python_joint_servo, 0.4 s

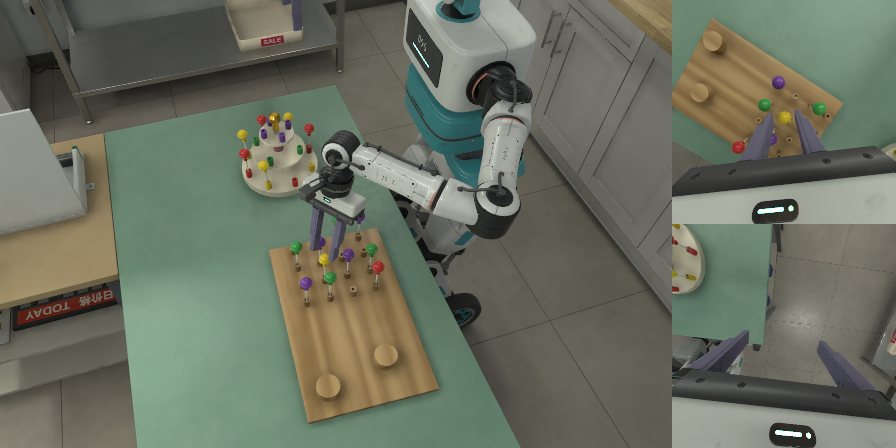R joints 111 79 -87 107 -78 112 -150, 370 -420 232, 0 0 -100, 0 -100 0, 128. L joints 91 61 -84 105 78 -95 81, 495 352 137, 20 16 -97, 62 -78 0, 40. Torso joints 321. Base. Camera 676 1048 1148, -18 -59 -79, -96 29 0
right.servo_j([1.945, 1.386, -1.514, 1.870, -1.369, 1.953, -2.615])
right.gripper.move(0.128)
left.servo_j([1.589, 1.069, -1.462, 1.835, 1.358, -1.656, 1.416])
left.gripper.move(0.040)
torso.move(0.321)
base.move(0.000, 0.000, 0.000)

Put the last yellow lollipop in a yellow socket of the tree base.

left.servo_j([1.526, 1.078, -1.481, 1.852, 1.309, -1.592, 1.443])
